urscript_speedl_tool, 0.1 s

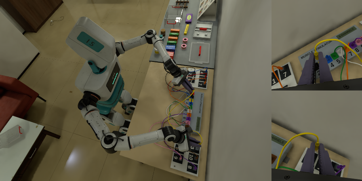R 210 967 176, 67 74 -8, -1 -10 -99, 11. L 237 948 535, 56 75 -36, -63 9 -77, 11. Base. Camera 1129, -15 85 51, 99 17 0

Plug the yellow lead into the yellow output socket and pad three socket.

speedl(in_tool([-0.102, -0.002, 0.155, -0.08, 0.43, 0.51]), a=5) # right
rq_move(255) # right
speedl(in_tool([-0.098, 0.015, 0.153, 0.06, 0.44, -0.47]), a=5) # left
rq_move(254) # left
set_base([0.000, 0.000, 0.00])
